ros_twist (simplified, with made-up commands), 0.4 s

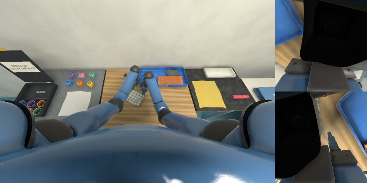R 489 -69 841, -11 7 -99, 86 -50 -13, 44. L 545 30 843, -10 5 -99, -86 50 11, 44. Base. Head 0 63. Camera 93 0 1627, 45 0 -89, 0 -100 0

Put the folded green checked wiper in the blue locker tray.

right_twist: {linear: {x: 0.000, y: -0.001, z: 0.000}, angular: {x: 0.00, y: 0.00, z: 0.00}}
right_gripper: {position: 0.044}
left_twist: {linear: {x: -0.057, y: 0.034, z: -0.040}, angular: {x: -0.16, y: -0.27, z: -0.11}}
left_gripper: {position: 0.007}
cmd_vel: {linear: {x: 0.000, y: 0.000}, angular: {z: 0.000}}
head: {pan: 0.00, tilt: 0.00}
